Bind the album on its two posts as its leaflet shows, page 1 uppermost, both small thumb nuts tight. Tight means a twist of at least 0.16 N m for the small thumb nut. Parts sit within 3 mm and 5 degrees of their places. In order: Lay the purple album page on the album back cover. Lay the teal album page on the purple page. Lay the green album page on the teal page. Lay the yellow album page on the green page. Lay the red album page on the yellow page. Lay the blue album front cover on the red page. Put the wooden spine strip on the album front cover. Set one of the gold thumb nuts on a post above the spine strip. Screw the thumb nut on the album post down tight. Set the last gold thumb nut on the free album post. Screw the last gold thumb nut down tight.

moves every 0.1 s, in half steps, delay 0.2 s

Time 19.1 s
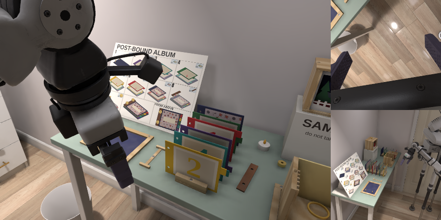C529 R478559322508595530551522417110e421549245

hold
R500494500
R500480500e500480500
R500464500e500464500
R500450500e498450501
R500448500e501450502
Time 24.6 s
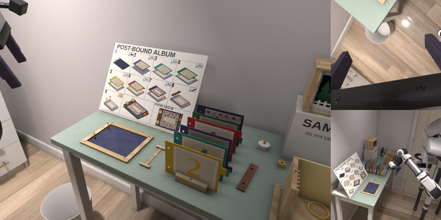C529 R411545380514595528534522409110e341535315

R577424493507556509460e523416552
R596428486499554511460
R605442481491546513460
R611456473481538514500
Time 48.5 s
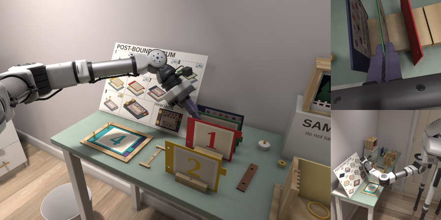C529 R529592405562570465451499413002e408555390

R432462540
R407472553
R392480561500500500500
R390480562
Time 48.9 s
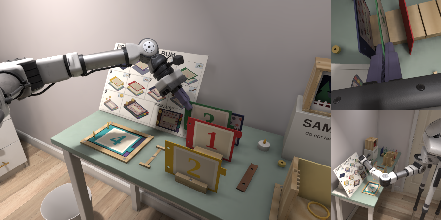C529 R519585411562570465451500413002e404552390

R390482560
R390482553
R391490534
R390496514
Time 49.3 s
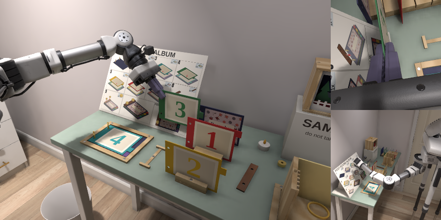C529 R497581423562570465451500413002e393551385

R390506487e424506451
R388512465e417510440
R389520450e414518428
R389522446e418520423
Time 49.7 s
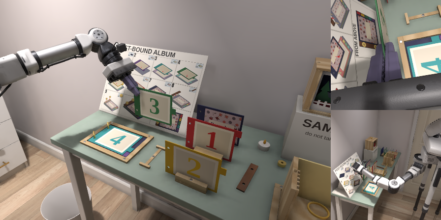C529 R475581424562571465451500413002e381552379

R400526453e432520428
R413528464500502500500e450518441
R441532483
R466528499
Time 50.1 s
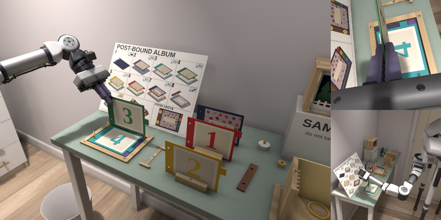C529 R454585414562571465451500413002e364555364

R487518506
R495506504
hold
hold
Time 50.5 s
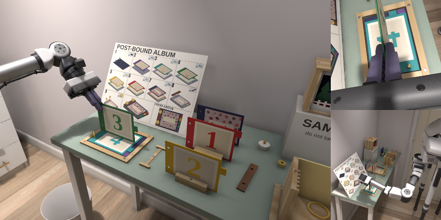C529 R447590414561571465450500413002e361558359

hold
R500508500
R500516500
R500520500
R500518500500500500510
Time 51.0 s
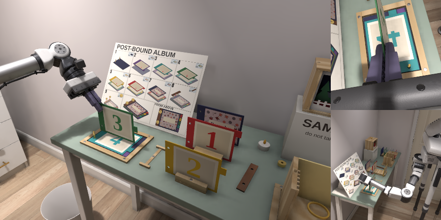C529 R447591414561571465450500413002e361558359

R500512500
hold
hold
hold
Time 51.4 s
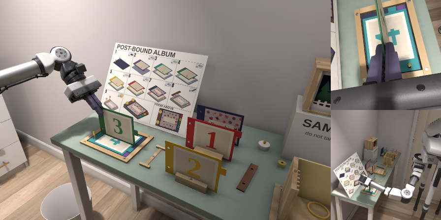C529 R447594414562571465450500413002e361560358

hold
hold
R498504501496500493500
R496510501492498486500
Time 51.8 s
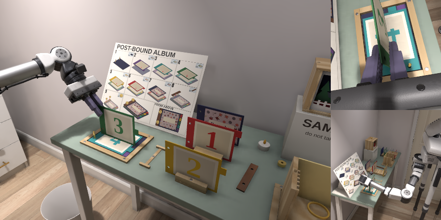C529 R447594414561571465450500413012e361560358

R495518504484498471500
R495524505478500458500
R493530506474500451500
R493530504475500453500
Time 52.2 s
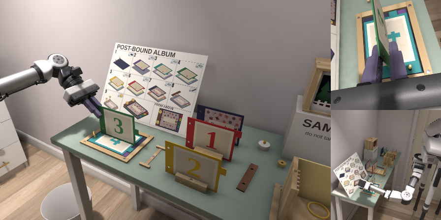C529 R446596414568562462451500413012e362565357

R495524504480500464500
R497514503487500477488
R498506501493500490500
R500502500
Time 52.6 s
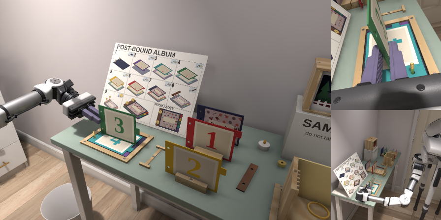C529 R445602415583532454451500413012e368580356

hold
hold
hold
R500498500
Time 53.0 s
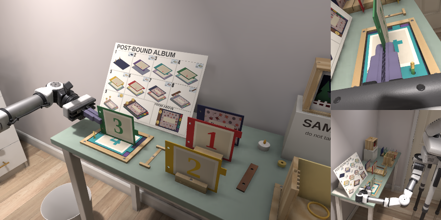C529 R445602415584526453451500413002e369582356

R500484500491500505500
R501470502480500512500
R501468502467500522500
R501476502457498531500
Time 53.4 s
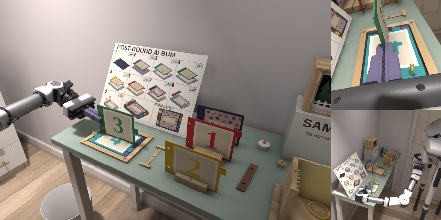C529 R445600415584526452451495413001e369581356

R500490500451496539500e498450530
R500498500448496544500
R500504500446496544500
R500506500446494544500
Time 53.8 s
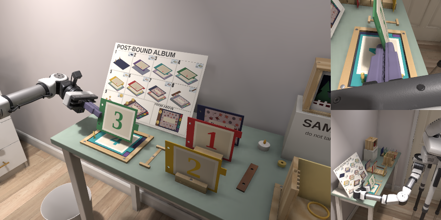C529 R445596415579529445458460419001e369573361

R498510501446492544500
R496514501446492544500
R496520501445492542500
R496524501445490542500
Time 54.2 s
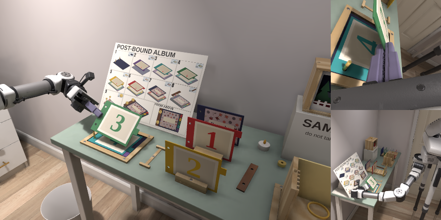C529 R445597415573530438477426437001e371565367

R494526502447488540500
R494526502452488536500
R495522504462492529500
R497514503476494519500e512492513
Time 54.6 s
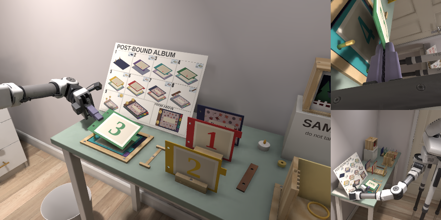C529 R444602416569525432508404473001e375563372

R498506501488498510500
hold
hold
hold
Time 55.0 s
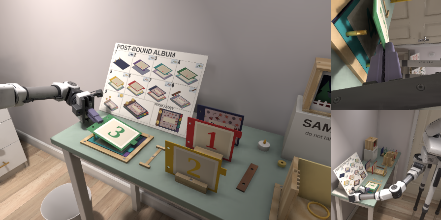C529 R443605416569523431521403488001e378562374

R500506500
R501510498
R503512495501500502500
R501510496501500502526
R499506498
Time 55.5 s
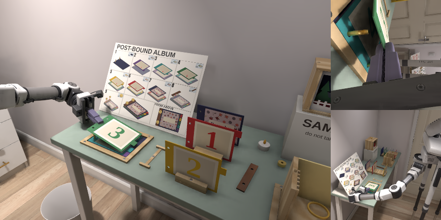C529 R443606416569523431521403488001e378562374

hold
hold
hold
hold
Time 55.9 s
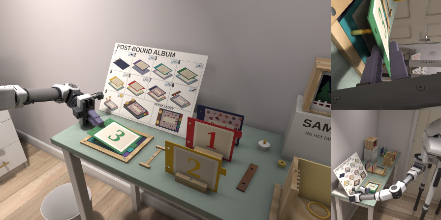C529 R443607415569524431521403488020e378563374

hold
R493500504
R484500509
R478500512
R478500512
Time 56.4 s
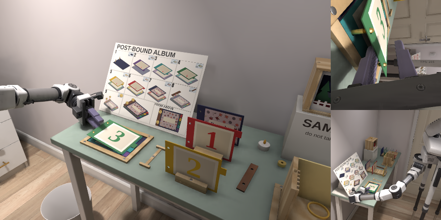C529 R443607416569524431521403488027e378563374

R486500508
hold
R503500497
R507500496
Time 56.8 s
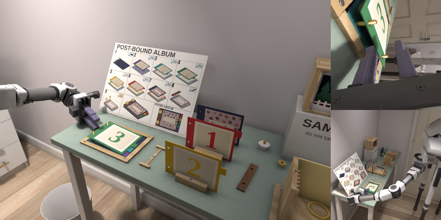C529 R439607418569524431521403488027e379563375

R507500496
R504498499
R496488501
R493480504
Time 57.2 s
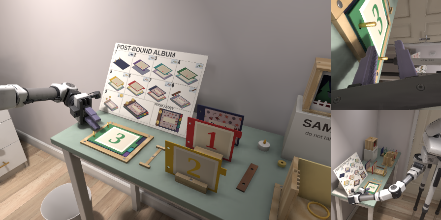C529 R440607417569524431521403488027e379563375

R495482504
hold
hold
hold
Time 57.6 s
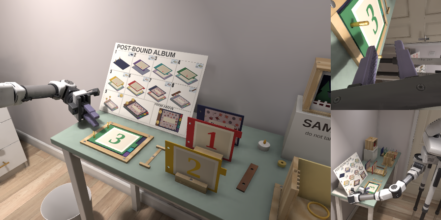C529 R439604418569524431521403488027e378561374

R501478498511504489500
R509456489523506479500
R532448464539506468500
R557456434548506464500
R575468417554506462500e439516436
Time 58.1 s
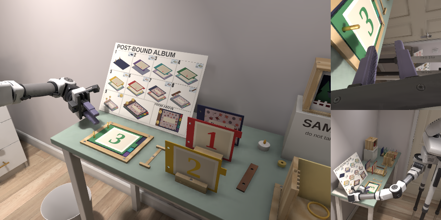C529 R440602417568524431517403483027e376560373

R584478414554506462500e455528442
R590492421553506460500e471544448
R594504426553506458500e491560459
R597512430553506458500e502568464
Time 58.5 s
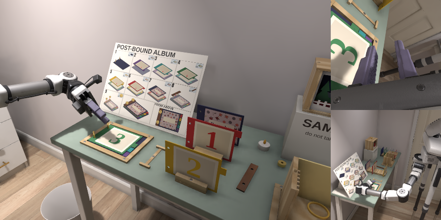C529 R454594402572530438490415448027e365563362

R599514431553506458500
R599514431553508460500
R600514433553508460500
R594514434551506461500
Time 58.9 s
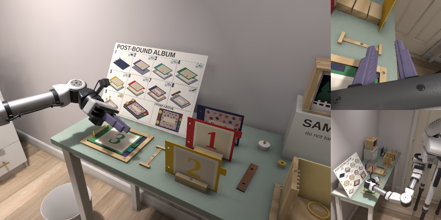C529 R472595388578530445467446423027e364575354

R587514440548506464500
R566510455536504473500
R543506469524504481500
R519504486
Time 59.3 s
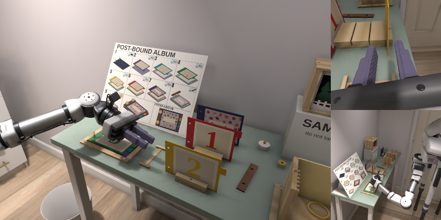C529 R491598375583528451453486413027e370589349

R507502494503500497500
hold
hold
hold
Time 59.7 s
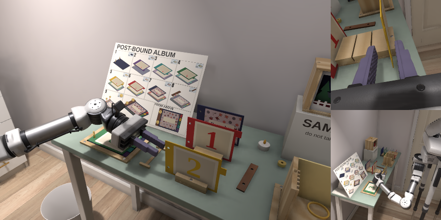C529 R497599371584526452451500413027e373593348

R506504498
R513508494
R525514485
R530518481
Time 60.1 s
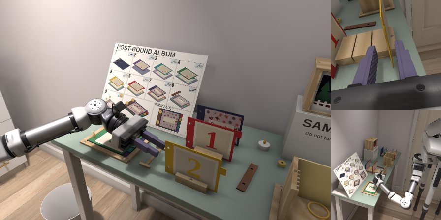C529 R498599371584526453451500413027e373593348

R529516484
R520512488500500500473
hold
R503502497
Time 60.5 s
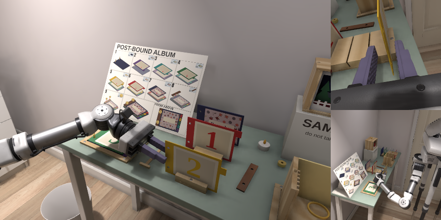C529 R503602368584526452451500413027e376595349

hold
hold
hold
hold
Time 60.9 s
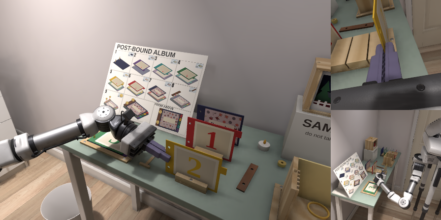C529 R504603367584526452451500413001e376596349

R495496504
R488492508
R475482515
R462476521
R443474533
R425476544
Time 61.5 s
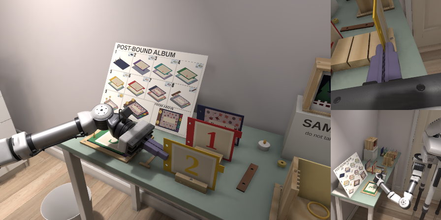C529 R502601368584526452451500413001e375595349

R407478555
R394482560
R390484562499500502500
R395486562495500504500
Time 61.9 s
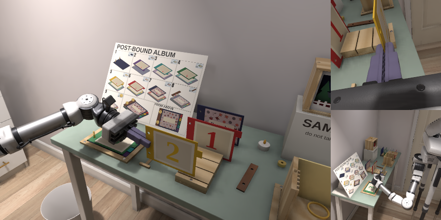C529 R487596377584526453451500413001e369591346

R408490559486500510500
R424498556476500519500
R444506553462498529500
R458510549454496536500
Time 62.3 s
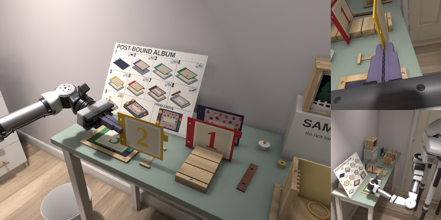C529 R466593389584526452452495413001e363585344

R465514547449496539500
R467514545449496541500
R469514544447496542500
R468514542447494542500
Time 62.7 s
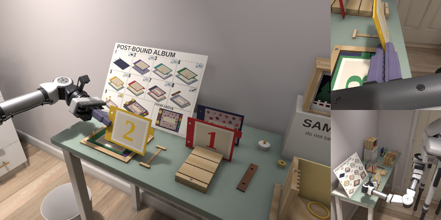C529 R457595399578530446459459418001e363574353

R471518539447494542500
R472520535449492541500e530466548
R477522529449490539500e531474543
R478524527449490539500e531480535
